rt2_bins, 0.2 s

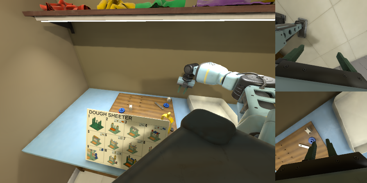R 403 -688 996, 9 -5 -99, -88 -47 -6, 31. L 14 323 417, -1 0 -100, 2 100 0, 110. Base. Camera 105 -49 1443, 67 -46 -59, -57 -82 0

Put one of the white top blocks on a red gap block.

0 144 128 115 123 126 155 182 128 128 128 128 128 128 0 128 128 128
